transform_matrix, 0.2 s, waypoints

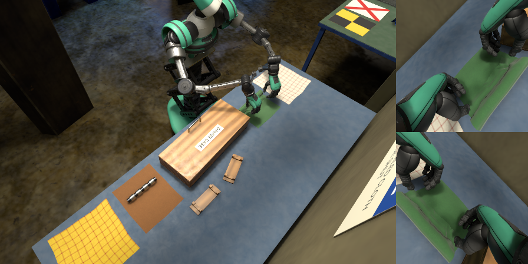R 572 -86 890, -24 2 -97, 93 29 -22, 26, tips 15 26 124, 21 67 125, 4 67 125, -12 67 122, -27 69 109. L 569 80 887, -25 -3 -97, -93 28 23, 25, tips 15 -26 125, 21 -67 125, 5 -66 125, -12 -67 121, -27 -69 109. Base. Camera 1041 -1036 2069, -39 41 -82, 70 71 2
right matrix: -0.280 0.930 -0.238 0.572 0.956 0.292 0.015 -0.086 0.084 -0.224 -0.971 0.890; gripper: 0.026; thumb: 0.015 0.026 0.124; index: 0.021 0.067 0.125; middle: 0.004 0.067 0.125; ring: -0.012 0.067 0.122; little: -0.027 0.069 0.109
left matrix: -0.263 -0.933 -0.247 0.569 -0.960 0.278 -0.027 0.080 0.093 0.230 -0.969 0.887; gripper: 0.025; thumb: 0.015 -0.026 0.125; index: 0.021 -0.067 0.125; middle: 0.005 -0.066 0.125; ring: -0.012 -0.067 0.121; little: -0.027 -0.069 0.109
base: 0.000 0.000 0.000

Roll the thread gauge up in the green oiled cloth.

right matrix: -0.276 0.946 -0.172 0.571 0.957 0.286 0.038 -0.091 0.085 -0.154 -0.984 0.902; ring: -0.012 0.068 0.122
left matrix: -0.269 -0.945 -0.184 0.569 -0.958 0.282 -0.044 0.085 0.094 0.165 -0.982 0.898; gripper: 0.026; index: 0.021 -0.066 0.126; middle: 0.004 -0.066 0.125; ring: -0.013 -0.067 0.122
